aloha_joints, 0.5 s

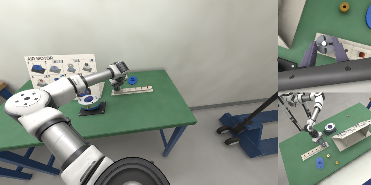R joints -53 103 95 105 113 76 -83, 848 58 88, 52 25 -82, 43 -90 0, 35. Torso joints 601. Camera 252 -13 547, 72 -12 -69, -16 -99 0
[-0.921, 1.806, 1.650, 1.830, 1.973, 1.327, -1.452, 0.32, 0.601]

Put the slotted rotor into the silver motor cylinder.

[-0.921, 1.806, 1.650, 1.830, 1.973, 1.327, -1.452, 0.00, 0.601]
